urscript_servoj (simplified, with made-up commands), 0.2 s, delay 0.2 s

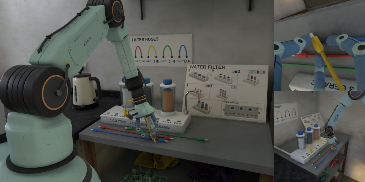R joints -21 51 97 -35 40 -13, 487 99 29, 2 -36 -93, 45 84 -31, 28, tips 0 -22 147, 19 11 147, -19 11 147. Torso joints 318. Base. Camera -201 -546 495, 66 70 -27, 71 -70 -6
servoj([-0.3649, 0.8887, 1.6957, -0.6102, 0.6979, -0.2294])
rq_move(205)
set_thumb([0.000, -0.022, 0.147])
set_index([0.019, 0.011, 0.147])
set_middle([-0.019, 0.011, 0.147])
set_torso([0.318])
set_base([0.000, 0.000, 0.0000])

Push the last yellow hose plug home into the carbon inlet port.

rq_move(226)
set_thumb([0.000, -0.016, 0.147])
set_index([0.014, 0.008, 0.147])
set_middle([-0.014, 0.008, 0.147])
